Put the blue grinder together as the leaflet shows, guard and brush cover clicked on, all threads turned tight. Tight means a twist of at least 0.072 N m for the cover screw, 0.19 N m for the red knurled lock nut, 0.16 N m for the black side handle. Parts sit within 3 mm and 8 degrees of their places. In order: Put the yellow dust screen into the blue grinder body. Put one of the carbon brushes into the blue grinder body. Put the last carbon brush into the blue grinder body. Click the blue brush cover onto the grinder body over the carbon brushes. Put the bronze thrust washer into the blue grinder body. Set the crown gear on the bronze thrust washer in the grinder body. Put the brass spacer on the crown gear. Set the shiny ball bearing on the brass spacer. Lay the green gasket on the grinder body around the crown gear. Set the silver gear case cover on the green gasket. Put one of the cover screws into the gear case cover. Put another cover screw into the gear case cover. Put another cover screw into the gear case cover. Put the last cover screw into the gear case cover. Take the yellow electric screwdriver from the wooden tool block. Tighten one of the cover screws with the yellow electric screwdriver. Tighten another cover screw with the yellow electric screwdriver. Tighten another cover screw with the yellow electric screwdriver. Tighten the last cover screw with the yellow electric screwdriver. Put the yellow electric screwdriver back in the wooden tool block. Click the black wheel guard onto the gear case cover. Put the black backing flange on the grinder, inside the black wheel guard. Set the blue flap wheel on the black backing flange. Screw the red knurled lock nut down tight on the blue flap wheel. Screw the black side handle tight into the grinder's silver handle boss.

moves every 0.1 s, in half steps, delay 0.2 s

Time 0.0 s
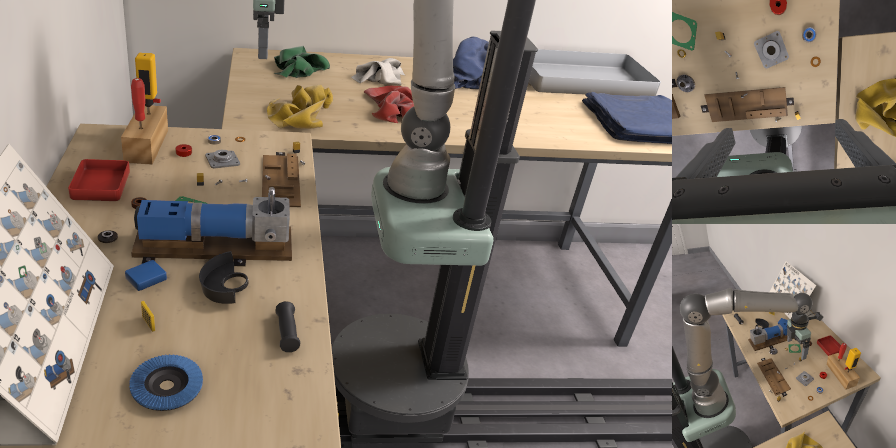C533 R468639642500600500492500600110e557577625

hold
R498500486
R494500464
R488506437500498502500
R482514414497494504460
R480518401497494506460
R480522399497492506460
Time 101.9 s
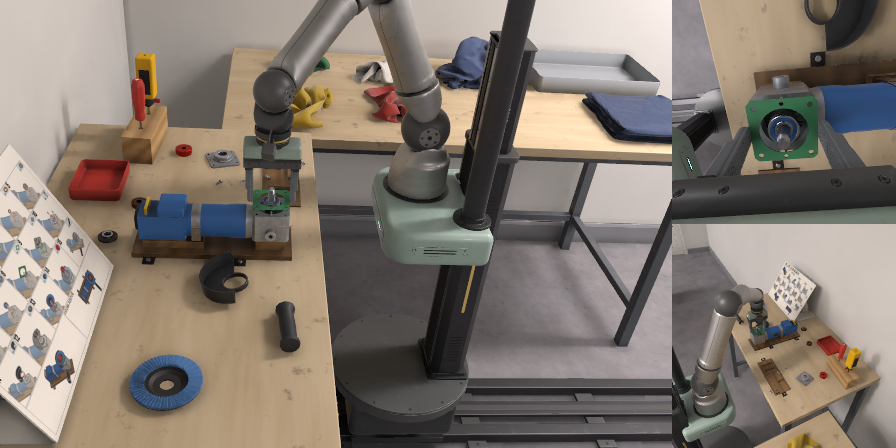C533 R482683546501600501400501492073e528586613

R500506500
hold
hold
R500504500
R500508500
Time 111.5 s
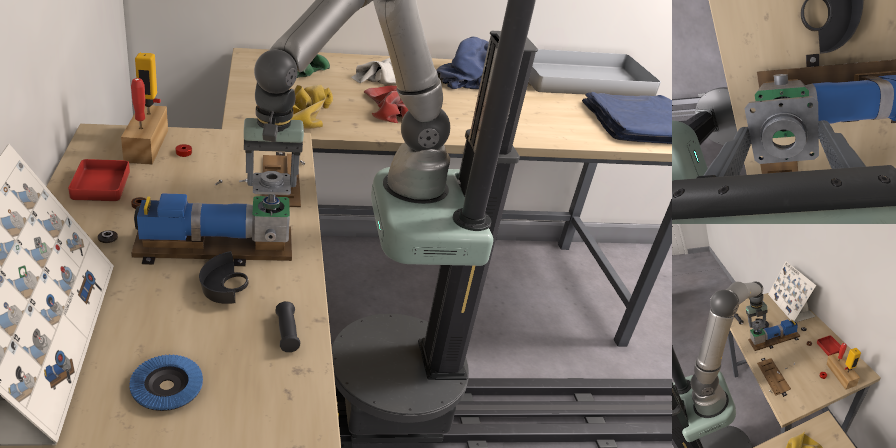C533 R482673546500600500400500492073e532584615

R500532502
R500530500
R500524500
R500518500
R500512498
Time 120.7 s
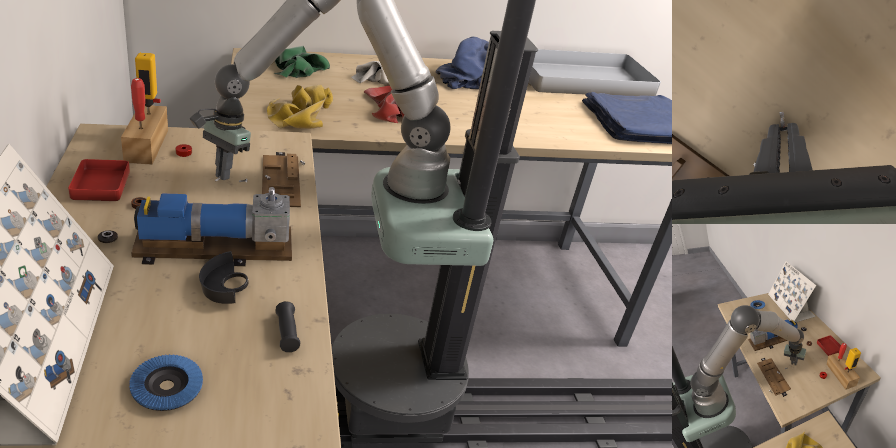C533 R449706606492599488424502565008e519591635

R531462438479546456500
R530464442482548452500
R530466444486548449500
R527468446489546445500
R525468447491544444500
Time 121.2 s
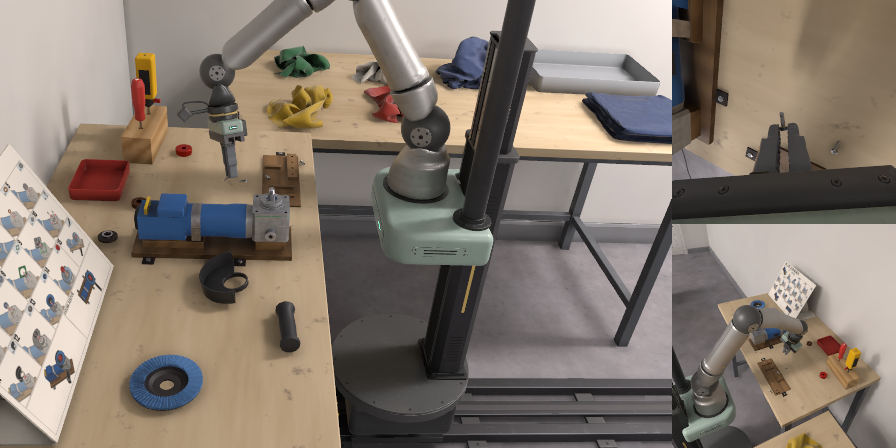C533 R457696589521593470462536586008e517592634

R525468449495542442500
R527468450500538441500
R525468449502536440500
R525466447504534438500
R527466446507530436500
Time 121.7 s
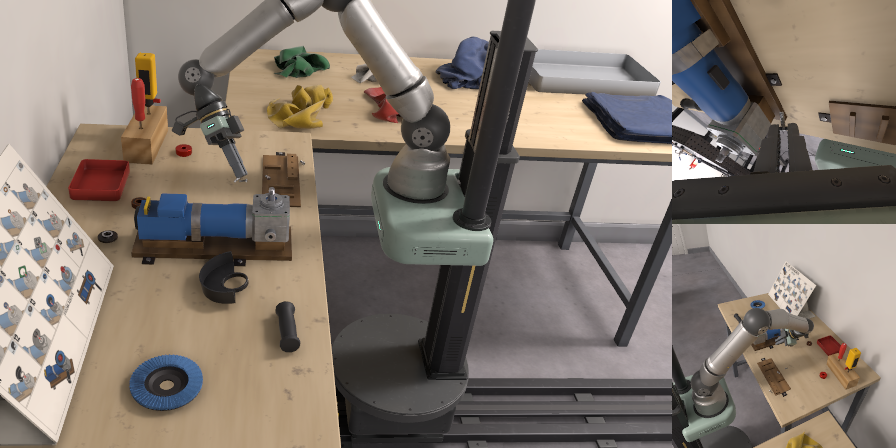C533 R465687575551571452523543587008e508598632

R528464442509526437500e469528493
R526466440511522437500
R526472440510518441500
R523488449507512461500
R516502464503504482500
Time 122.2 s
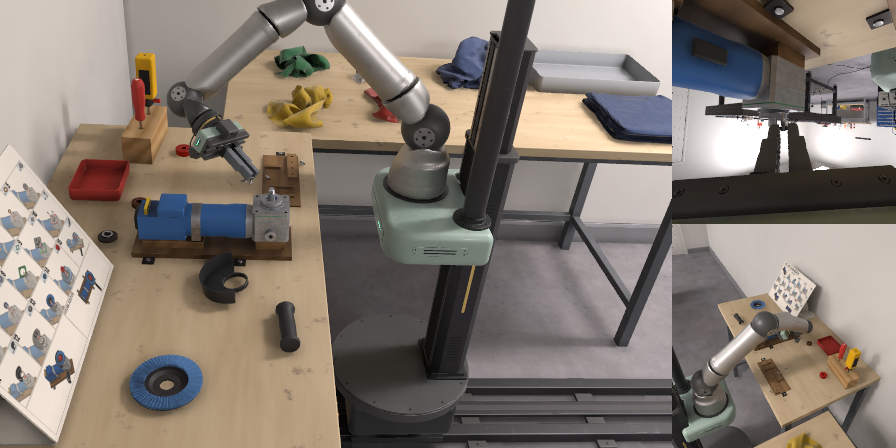C533 R472677559571538441561508579008e499606629

R507504481501502494500
hold
R500500502500500500500
hold
R500502500
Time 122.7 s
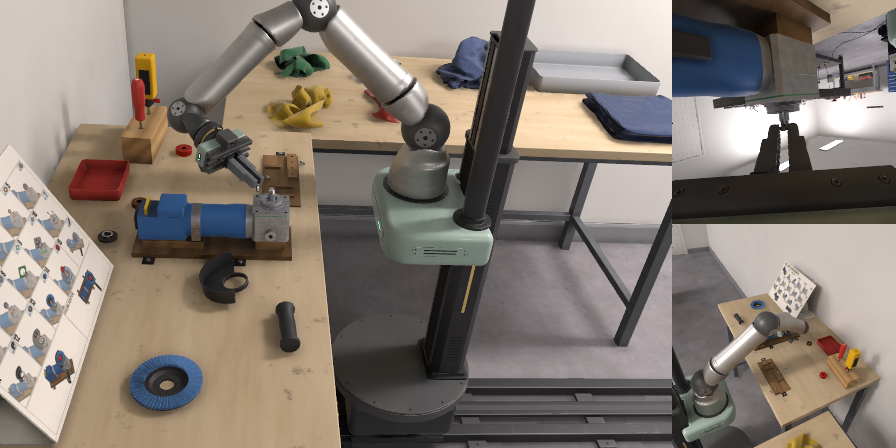C533 R475677552573529438565498576008e496608626

R502508500
R502514500
R500516500
R500514500500500502500
hold
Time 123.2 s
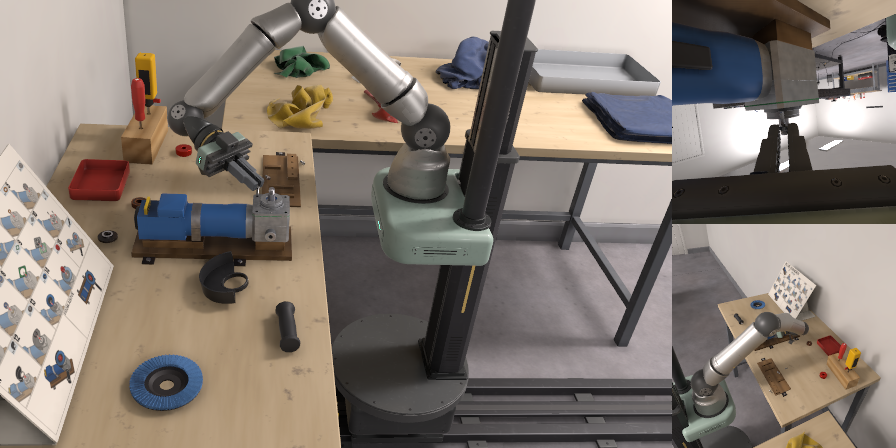C533 R475679552573529439565498576008e496609626

hold
hold
R500506500
R500512500
hold
hold
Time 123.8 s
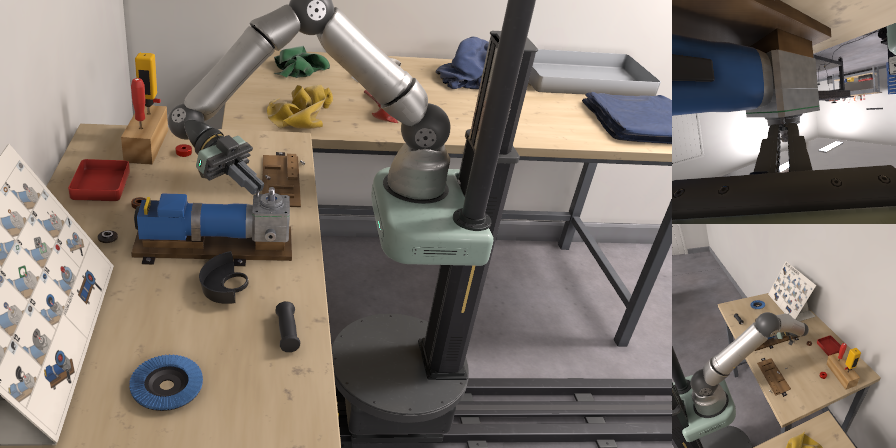C533 R475681552573530439565498576008e495610626

R500500500
hold
R500500500500500500510
hold
hold
hold
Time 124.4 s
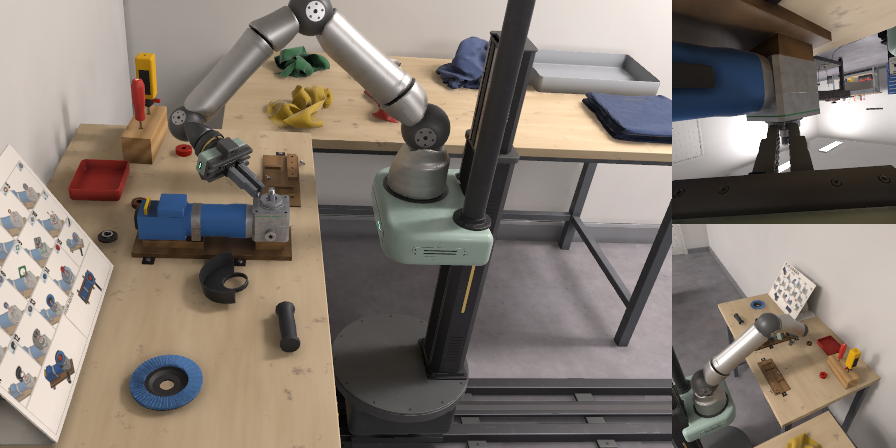C533 R475682552573530439565498576018e494611626

hold
R498498502
R493494507
R481486515
R472478524
R472478524
R479482519
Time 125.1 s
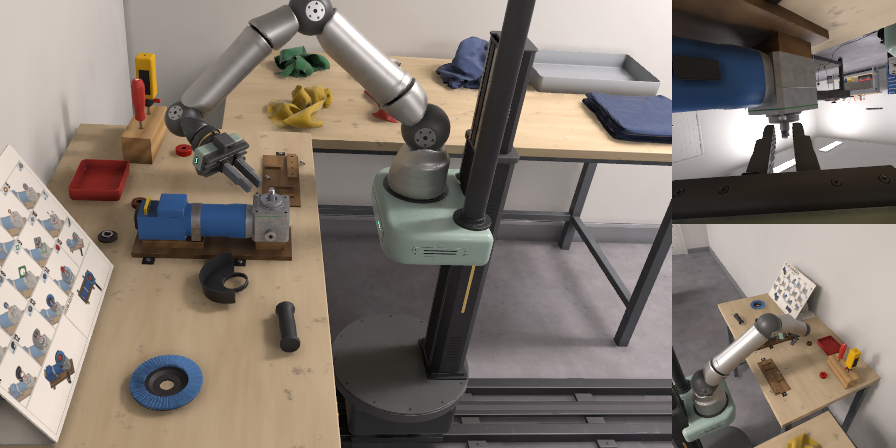C533 R472680554573530439565499576018e494611626

R488490510
hold
hold
hold
R501502520502498511500
R501504545502496523500
